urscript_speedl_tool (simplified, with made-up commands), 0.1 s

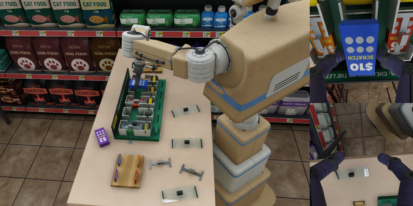R 359 874 1186, 0 100 -1, -24 -1 -97, 54, tips 0 -36 146, 0 35 146. L -148 950 1054, -18 98 0, -11 -2 -99, 42, tips 0 29 146, 0 -30 146. Base. Camera 1051, -4 72 69, 100 6 0

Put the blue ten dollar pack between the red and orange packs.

right: speedl(in_tool([-0.003, 0.005, -0.002, 0.00, 0.00, 0.00]), a=5)
right: rq_move(146)
right: set_thumb([0.000, 0.000, 0.000])
right: set_index([0.000, 0.000, 0.000])
left: speedl(in_tool([-0.003, 0.004, 0.001, 0.00, 0.00, 0.00]), a=5)
left: rq_move(200)
left: set_thumb([0.000, 0.000, 0.000])
left: set_index([0.000, 0.000, 0.000])
set_base([0.000, 0.000, 0.00])
